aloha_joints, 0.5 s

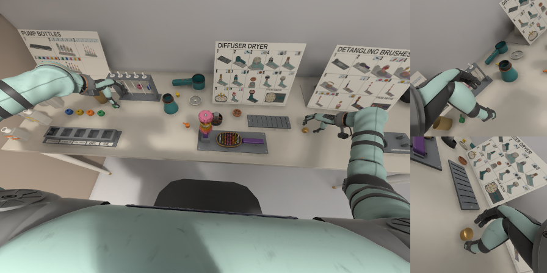R joints 24 39 18 59 88 -90 -39, 486 -494 43, 0 0 -100, 80 60 0, 44, tips 13 11 105, 20 67 106, 5 68 105. L joints 26 88 -33 107 92 -48 39, 471 378 202, -1 -19 -98, -99 11 -1, 61, tips 13 -3 105, 18 -76 105, 3 -76 105. Torso joints 300. Base. Camera 95 5 629, 46 3 -89, 7 -100 0
[0.462, 1.531, -0.570, 1.875, 1.608, -0.830, 0.688, 0.75, 0.013, -0.003, 0.105, 0.018, -0.076, 0.105, 0.003, -0.076, 0.105, 0.413, 0.678, 0.320, 1.022, 1.544, -1.574, -0.683, 0.54, 0.013, 0.011, 0.105, 0.020, 0.067, 0.106, 0.005, 0.068, 0.105, 0.300, 0.000, 0.000, 0.000]

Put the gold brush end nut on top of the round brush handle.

[0.461, 1.531, -0.570, 1.875, 1.608, -0.830, 0.688, 0.75, 0.013, -0.003, 0.105, 0.018, -0.076, 0.105, 0.003, -0.075, 0.105, 0.468, 0.662, 0.308, 0.869, 1.555, -1.567, -0.863, 0.54, 0.013, 0.011, 0.105, 0.020, 0.067, 0.106, 0.005, 0.068, 0.105, 0.300, 0.000, 0.000, 0.000]
